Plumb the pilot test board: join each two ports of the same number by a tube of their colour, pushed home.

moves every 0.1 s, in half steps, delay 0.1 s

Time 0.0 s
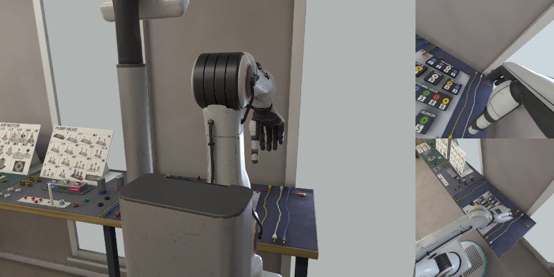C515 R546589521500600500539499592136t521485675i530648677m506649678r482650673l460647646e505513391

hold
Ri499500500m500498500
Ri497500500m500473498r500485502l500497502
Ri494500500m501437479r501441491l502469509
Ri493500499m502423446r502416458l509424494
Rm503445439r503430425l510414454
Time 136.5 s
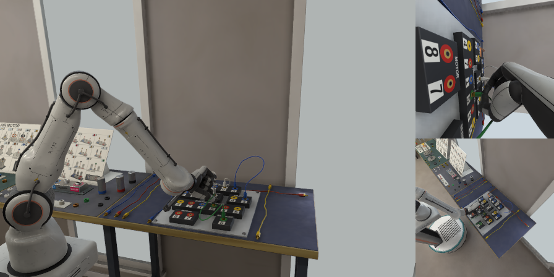C515 R504643537572564527477485596000t525558654i527575656m509564589r486561580l469560572e409523463

hold
hold
hold
hold
R498520499t505528482i507472480m500500501r500500501l501499501
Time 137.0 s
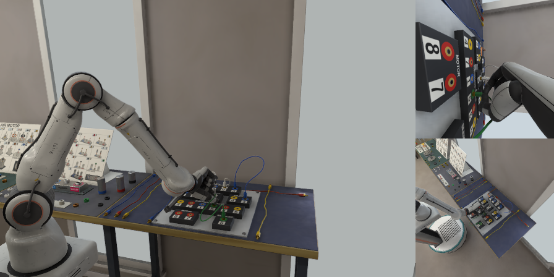C515 R505643537572564527477485596000t525558653i527575656m509564589r486561580l469560572e410523463

R498510499t502512492i503488491m500500503r500497504l502497504
R498502500t500493500i499508499m500499508r500495508l501498507
R496496499t500486501i498515501m499499510r500497512l501498507
R487482497498496500500t499483502i496516502m499500509
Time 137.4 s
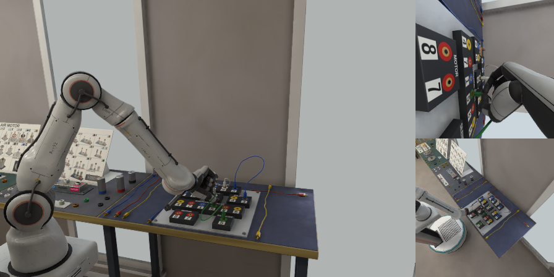C515 R505643537571565526477486596000t525556652i527578654m509563595r486557586l470557577e409523463

R481458496498494500500i498510502m500500504l500499502
R481434496497490503500i499502500m500500503r500500502l500500502
R484420500493484506500m500500503r500500501l500500502
R488410501490480509500t500500501i500498500l500500502
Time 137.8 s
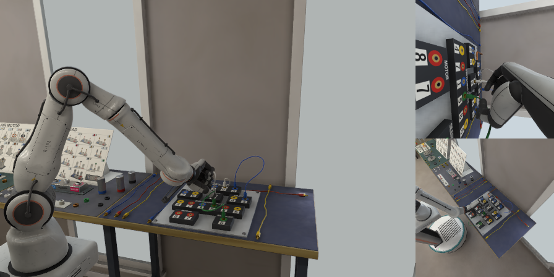C515 R501633537569566529472488595015t524541654i524591657m509563602r486557593l469556581e403519460

R492410502488478511500t500501501m500500503l500500502
R493408504484474512500t500502500i500499500m500499502
R488410503483472514500t500502500l501499501
R476416502481472515500l501499501
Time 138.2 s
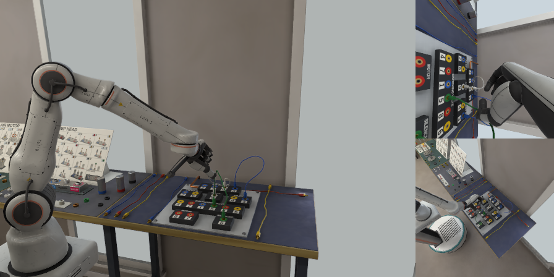C515 R498614538558574534456494589013t524542655i525590657m509562605r486557594l469556584e395516456

R463430499477474516500t500501500
R446454496475476516500
R433480495475478516500
R422506494474478519500
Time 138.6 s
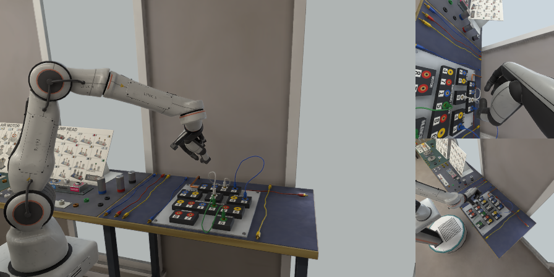C515 R488602537543585530440502580011t524543655i525590657m509562605r486557594l470555584e393515456

R422526492474478521500
R426540493474478521500
R433548493474478521500
R437554494474480522500
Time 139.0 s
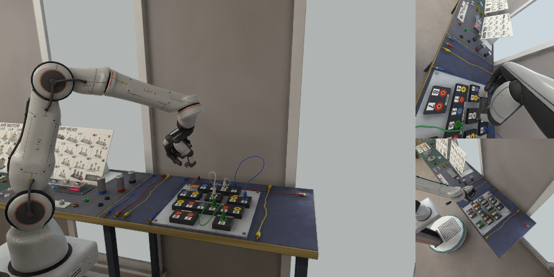C515 R471608535528594519427508568011t524543655i525590657m509562605r486557594l470555584e393516458

R443556493476480522500
R445558492476478522500
R449558493476478520500
R453558493476478520500
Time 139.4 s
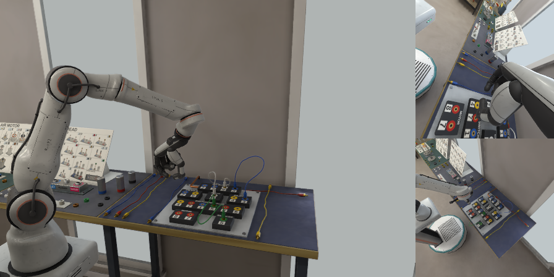C515 R458621533511599504417507555011t524543655i525590657m509562605r486557594l470555584e399519464

R455560490476478520500
R455560490476480520500
R457558492476480520500
R458560489478480520500
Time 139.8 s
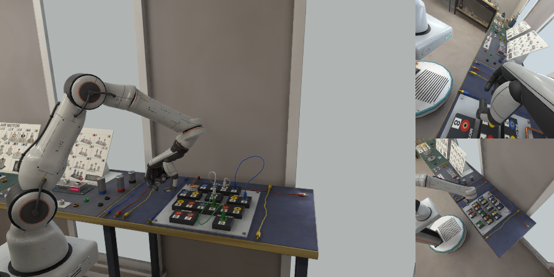C515 R448634530497599487408503539011t524543655i525590657m509562605r486557594l470555584e407525474

R460562489478480520500
R467558491483484514500
R478548495488490509500
R488528495493494506500
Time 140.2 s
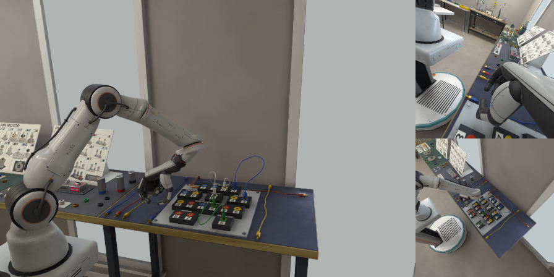C515 R440647528488595472404496527011t524543655i525590657m509562605r486557594l470555584e414533484

R495508497499498502500
hold
hold
hold
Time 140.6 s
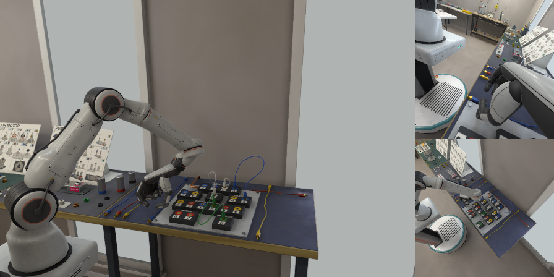C515 R439649527487594470403495525011t524543655i525590657m509562605r486557594l470555584e416536487

R494518491499502494500
R489534486498504490500
R489536486
R493528489501500496500
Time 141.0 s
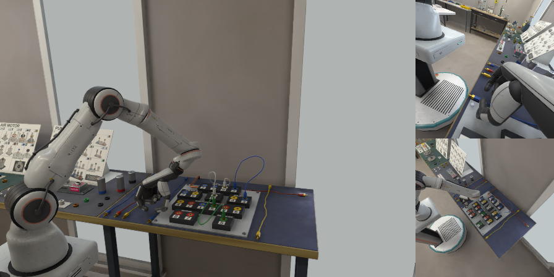C515 R438654526490594468404499527011t524543655i525590657m509562605r486557594l470555584e415536486

R490522494
R485514495
R481504498
R478500501
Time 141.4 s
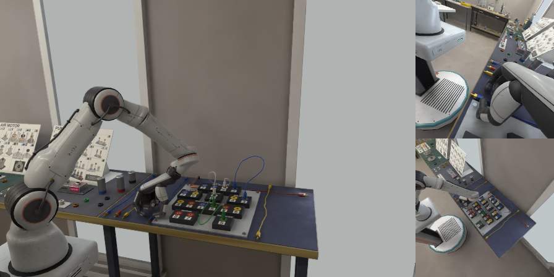C515 R436658525491595469404500527012t524543655i525590657m509562605r486557594l470555584e415536487

R474498502500500502500
R474498502501500504500
R475498500
R477498499501500504500
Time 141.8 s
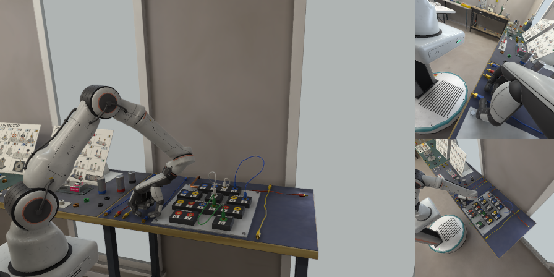C515 R431658525490595469404499527012t524543655i525590657m509562605r486557594l470555584e413534487

R477498499
R477500499501502504500
R488504493503502503500
R499508486503500503500
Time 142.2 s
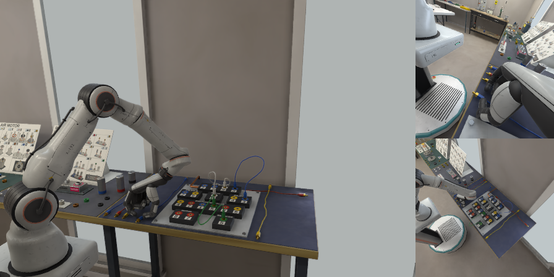C515 R426658526488594470404496527012t524543655i525590657m509562605r486557594l470555584e411533487

R503506487
hold
hold
hold
R498500490t500505500i501495500
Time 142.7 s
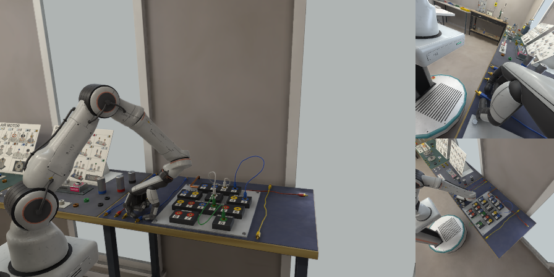C515 R426660524487595470404495527011t524543655i525590657m509562605r486557594l470555584e412534486

R494500485
R495500487i501495500
R499502494t500503500i500495500
Ri500495500
